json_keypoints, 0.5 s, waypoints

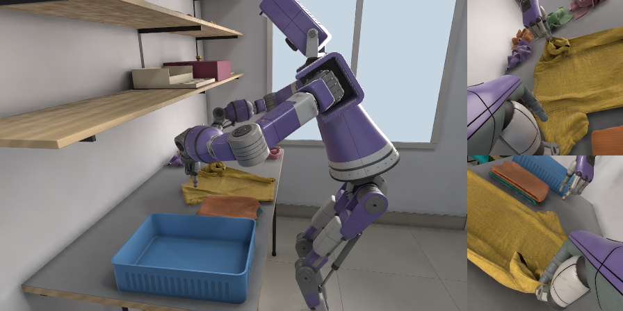R 522 -192 82, 0 -1 -100, 12 99 -1, 0, tips 16 40 122, 17 54 124, 7 45 62, -10 43 56. L 517 136 103, 0 0 -100, -35 94 0, 21, tips 15 -21 124, 15 -72 126, 7 -43 74, -10 -40 66. Base. Camera 130 1168 569, 21 -93 -32, -98 -21 -3
{"right": {"points": [522.8, -190.8, 202.2, 521.2, -201.7, 82.3, 523.6, -181.9, 82.1], "thumb": [15.8, 39.6, 122.4], "index": [16.6, 53.8, 123.6], "middle": [6.6, 44.9, 62.4], "ring": [-10.0, 42.9, 55.6]}, "left": {"points": [516.6, 135.9, 222.8, 509.9, 155.2, 102.8, 524.2, 116.3, 102.9], "thumb": [14.9, -21.4, 124.4], "index": [15.3, -72.2, 125.6], "middle": [6.6, -43.5, 74.3], "ring": [-9.8, -40.5, 66.1]}, "base": [0.0, 0.0, 0.000]}

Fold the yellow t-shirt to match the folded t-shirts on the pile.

{"right": {"points": [529.4, -123.3, 202.8, 527.1, -132.9, 82.8, 529.5, -113.1, 82.8], "thumb": [16.9, 49.7, 118.7], "index": [18.3, 43.2, 119.4], "middle": [6.6, 44.4, 63.3], "ring": [-10.0, 43.0, 55.6]}, "left": {"points": [515.1, 135.5, 223.7, 509.1, 154.5, 103.6, 523.5, 116.1, 103.8], "thumb": [15.2, -21.5, 124.8], "index": [15.3, -72.3, 125.6], "middle": [6.5, -43.6, 73.7], "ring": [-9.8, -40.6, 66.6]}, "base": [0.0, -0.7, 0.000]}
